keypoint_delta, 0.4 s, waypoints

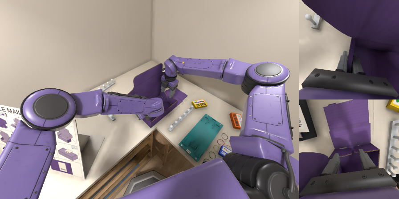R 116 516 494, -1 100 2, 67 2 -74, 60. L -62 564 360, -40 84 36, 74 7 67, 16. Base. Head -18 50. Camera 592, 0 76 65, 100 0 0

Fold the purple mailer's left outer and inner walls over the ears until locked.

R501511503498501497504498491 L503520499508495523470488488 B500500500 E500500
